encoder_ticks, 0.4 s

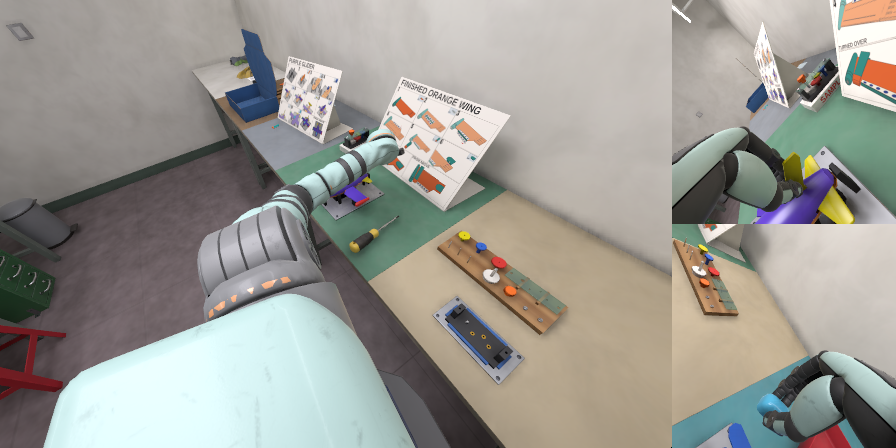R joints 51 67 -44 122 80 -76 56, 473 -184 962, 0 0 -100, 87 50 0, 13, tips 12 26 104, 17 51 105, 3 52 105. L joints 15 57 7 77 42 -113 121, 393 695 881, -2 21 -98, 14 -97 -21, 1, tips 13 -32 104, 18 -45 106, 4 -45 106. Torso joints 260. Base. Head 66 46. Camera 81 75 1385, 21 64 -74, 91 -41 -10
2628,2806,1547,3431,2959,1182,2685,13,12,26,104,17,51,105,3,52,105,2218,2695,2126,2927,2529,764,3426,1,13,-32,104,18,-45,106,4,-45,106,260,0,0,2048,2797,2567

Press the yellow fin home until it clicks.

2628,2806,1547,3431,2959,1182,2685,0,14,42,99,17,39,100,4,48,103,2218,2694,2125,2926,2529,764,3426,14,13,-25,104,18,-56,104,4,-52,105,260,0,0,2048,2796,2566
